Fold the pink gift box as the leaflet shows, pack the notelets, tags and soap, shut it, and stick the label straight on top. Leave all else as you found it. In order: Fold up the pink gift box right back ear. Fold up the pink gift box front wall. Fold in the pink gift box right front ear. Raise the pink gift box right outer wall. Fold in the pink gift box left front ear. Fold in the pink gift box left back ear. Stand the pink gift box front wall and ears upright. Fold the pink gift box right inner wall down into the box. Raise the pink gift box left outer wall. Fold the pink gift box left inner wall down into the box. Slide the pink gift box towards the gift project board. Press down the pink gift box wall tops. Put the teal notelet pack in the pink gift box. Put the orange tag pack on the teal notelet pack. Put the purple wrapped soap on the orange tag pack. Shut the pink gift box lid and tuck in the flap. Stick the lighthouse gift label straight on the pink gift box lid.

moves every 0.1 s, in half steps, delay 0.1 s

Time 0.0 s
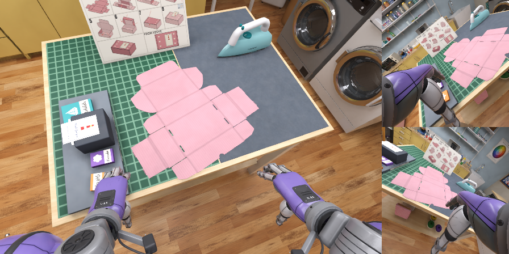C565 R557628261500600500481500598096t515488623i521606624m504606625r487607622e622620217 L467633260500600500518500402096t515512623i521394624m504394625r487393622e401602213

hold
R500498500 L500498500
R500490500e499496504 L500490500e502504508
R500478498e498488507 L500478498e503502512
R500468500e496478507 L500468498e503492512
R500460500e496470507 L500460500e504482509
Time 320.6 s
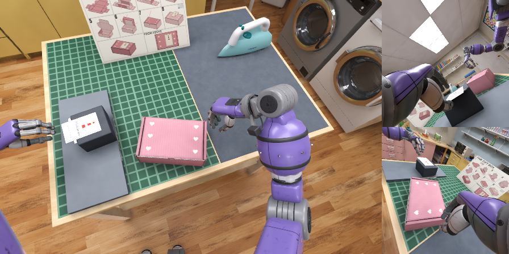C565 R530643315497599487422505562010t515534625i521559625m504559625r487560622e568633249 L398654310576553536452585478031t515476624i524431625m506430625r490460566e376640225

hold
L502500500500500500500
hold
hold
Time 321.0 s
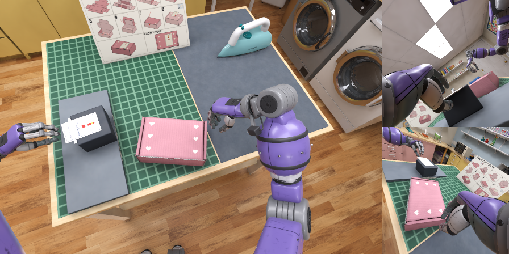C565 R530643315497599487422505562010t515534625i521559625m504559625r487560622e568633249 L398655311578550537455587479031t515476624i524431625m506430625r490460566e378641226

hold
hold
R500500498 L500498498
hold
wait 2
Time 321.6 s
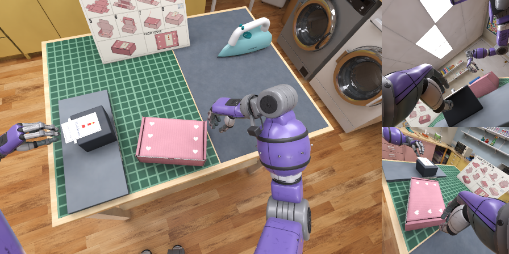C565 R530643315497599487422505562010t515534625i521559625m504559625r487560622e568633249 L398655310578550537455587479031t515476624i524431625m506430625r490460566e378641226

L521506507
L539510516
R500500500 L539508516
L526502513
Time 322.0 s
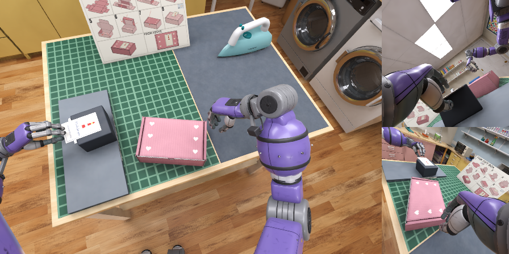C565 R530643315497599487422506562010t515534625i521559625m504559625r487560622e568633249 L404656313578550537455587479031t515476624i524431625m506430625r490460566e380642227

L515500506
L509500504
hold
hold
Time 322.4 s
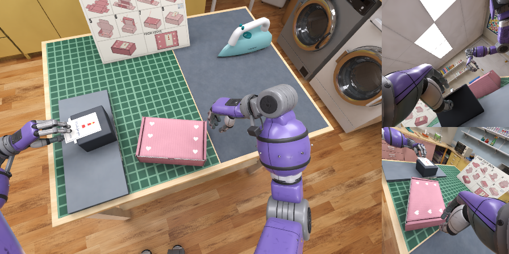C565 R530643315497599487422506562010t515534625i521559625m504559625r487560622e568633249 L406656314578550537455587479031t515476624i524431625m506430625r490460566e381643227

hold
Lt500494500i500504500m500505500
hold
Li500504500m500505500
Lt500496500i500504500m500505500
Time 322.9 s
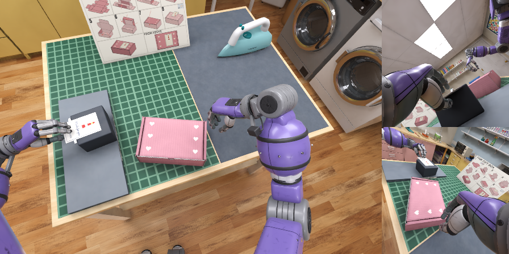C565 R530643315497599487422506562010t515534625i521559625m504559625r487560622e568633249 L406656314578550537455587479021t515471624i524434625m506435625r490460566e381643227

Lt500496500i500504500m500505500
Lt500496500i500505500m500505500
Lt500496500i500505500m500505500
Lt500496500i500505500m500505500
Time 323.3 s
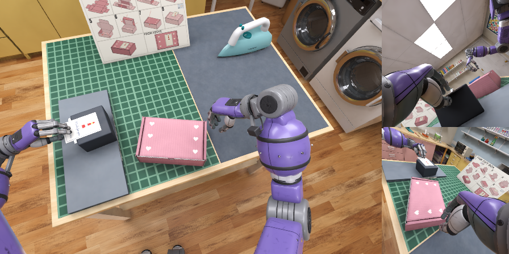C565 R530643315497599487422506562010t515534625i521559625m504559625r487560622e568633249 L406656314578550537455587479011t515466624i524440625m506441625r490460566e381643227

Lt500496500i500505500m500505500
Lt500495500i500505500m500505500
Lt499495500i500505500m500505500
Lt499499500i500505500m500500499
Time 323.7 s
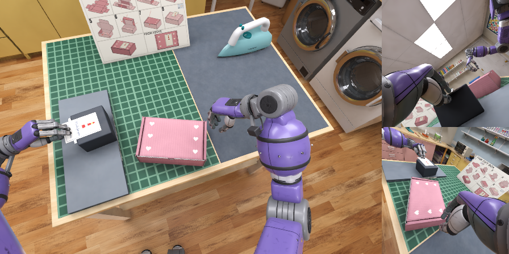C565 R530643315497599487422506562010t515534625i521559625m504559625r487560622e568633249 L406656314578550537455587479002t515463625i524445626m506446626r490460566e381643227

Lt500496498i499501499m500503498
Lt501491496i499503498m499505497r500500497
Lt501487495i498504497m499506497
Lt501490497r500500497
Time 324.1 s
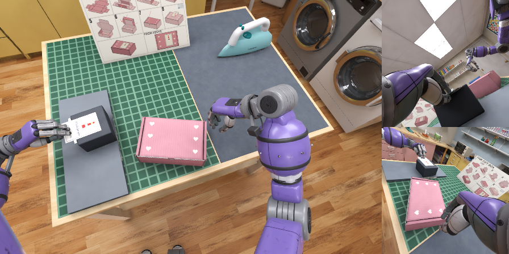C565 R530643315497599487422505562010t515534625i521559625m504559625r487560622e568633249 L406656314578550537455587479000t515460623i524446625m506446625r490460564e381643227

Li499505498m500507497r500500497
hold
Lr500500497
Lr500499497
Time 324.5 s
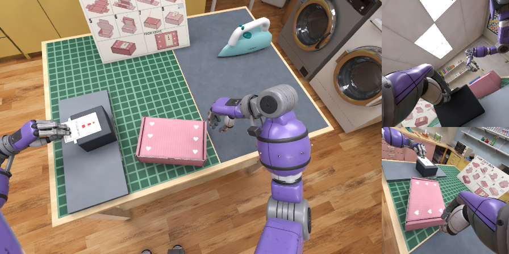C565 R530643315497599487422506562010t515534625i521559625m504559625r487560622e568633249 L406656314578550538455587479000t516459624i524446625m507446625r490460561e381643227

hold
Lr500499497
hold
hold
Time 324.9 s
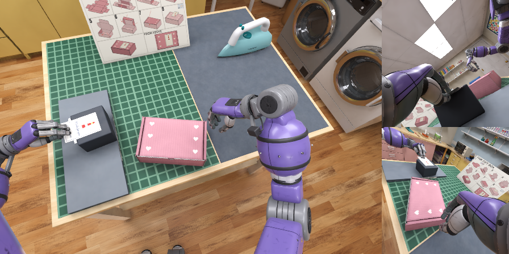C565 R530643315497599487422506562010t515534625i521559625m504559625r487560622e568633249 L406656314578550538455587479000t516459624i524446625m507446625r490459557e381643227

Lr500499499
hold
L499500498
L497492497
L489474495e482490489
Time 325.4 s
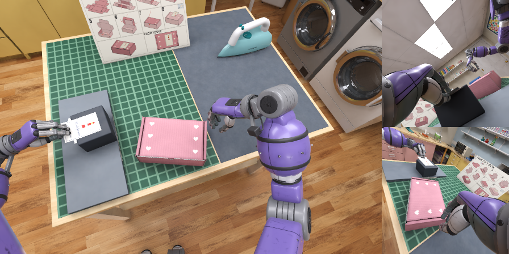C565 R530643315497599487422506562010t515534625i521559625m504559625r487560622e568633249 L406655314578550537455587479000t515459624i524446625m507446625r490458556e381643227

L480452491
L474426487
L480410489
L487420495
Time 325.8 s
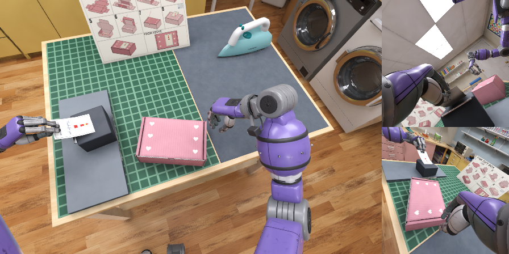C565 R530643315497599487422506562010t515534625i521559625m504559625r487560622e568633249 L402642312578550537455586479000t515459624i524447625m507448625r490458556e375640223

L492458498
L498490499
hold
hold
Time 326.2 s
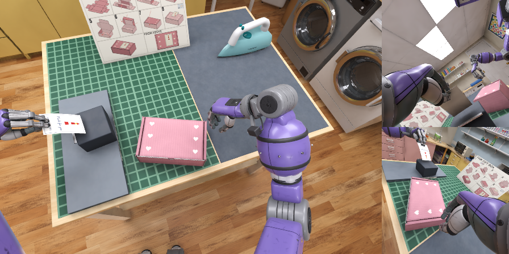C565 R530643315497599487422506562010t515534625i521559625m504559625r487560622e568633249 L401636311578550537455587479000t515459624i524447625m507448625r490458556e374638223

B500502496
B499508486
B499517472
B498524459
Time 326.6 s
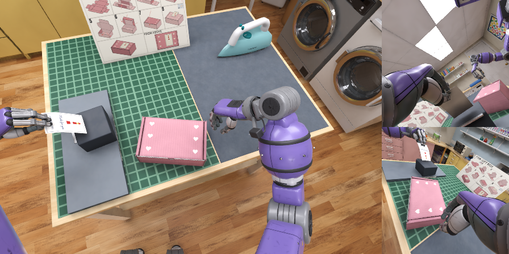C565 R532643313496599487423505564010t515534625i521559625m504559625r487560622e568633247 L403636313579550535454587480000t515459624i524447625m507448625r490458556e374639224

B498529452
B498529451
B499525457
B499519468
